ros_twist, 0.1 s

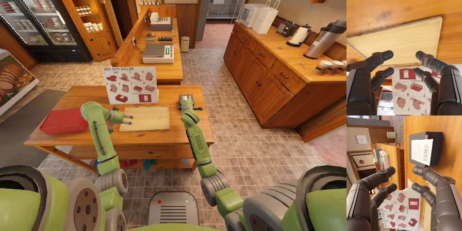R 672 -79 1047, 91 0 -41, -41 -1 -91, 30, tips 18 -23 147, 18 23 147, -18 22 146, -18 -23 146. L 541 301 1011, 47 -16 -87, 23 97 -6, 40, tips 19 28 147, 18 -28 147, -18 -28 147, -18 27 147. Base. Head 0 52. Camera 108 3 1604, 62 0 -79, 0 -100 0

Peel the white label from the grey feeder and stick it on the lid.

right_twist: {linear: {x: 0.021, y: -0.034, z: -0.102}, angular: {x: -0.01, y: -0.17, z: 0.00}}
right_gripper: {position: 0.030}
right_thumb: {thumb_x: 0.000, thumb_y: 0.000, thumb_z: 0.000}
right_index: {index_x: 0.000, index_y: 0.000, index_z: 0.000}
right_middle: {middle_x: 0.000, middle_y: 0.000, middle_z: 0.000}
right_ring: {ring_x: 0.000, ring_y: 0.000, ring_z: 0.000}
left_twist: {linear: {x: 0.000, y: -0.007, z: 0.002}, angular: {x: 0.00, y: 0.00, z: 0.00}}
left_gripper: {position: 0.039}
left_thumb: {thumb_x: 0.000, thumb_y: 0.000, thumb_z: 0.000}
left_index: {index_x: 0.000, index_y: 0.000, index_z: 0.000}
left_middle: {middle_x: 0.000, middle_y: 0.000, middle_z: 0.000}
left_ring: {ring_x: 0.000, ring_y: 0.000, ring_z: 0.000}
cmd_vel: {linear: {x: 0.000, y: 0.000}, angular: {z: 0.00}}
head: {pan: 0.00, tilt: 0.00}
